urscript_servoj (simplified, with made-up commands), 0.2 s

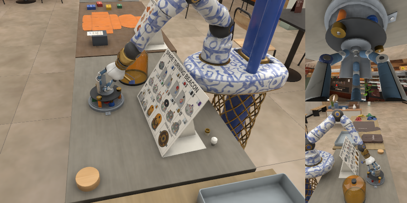R joints -36 50 -33 109 -25 -1 10, 625 14 99, 52 -26 -81, 74 61 29, 30, tips 0 -28 149, 19 7 146, -18 11 147. Torso joints 581. Base. Camera 634 983 722, -20 -77 -60, -97 23 4
servoj([-0.6351, 0.8796, -0.5803, 1.8987, -0.4317, -0.0147, 0.1717])
rq_move(201)
set_thumb([0.000, -0.028, 0.149])
set_index([0.019, 0.007, 0.146])
set_middle([-0.018, 0.011, 0.147])
set_torso([0.581])
set_base([0.000, 0.000, 0.0000])

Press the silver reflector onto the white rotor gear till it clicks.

servoj([-0.6270, 0.7764, -0.5584, 1.9225, -0.4591, 0.0564, 0.1375])
rq_move(165)
set_thumb([0.000, -0.035, 0.149])
set_index([0.034, 0.012, 0.148])
set_middle([-0.022, 0.013, 0.146])
set_base([0.000, 0.000, -0.0005])
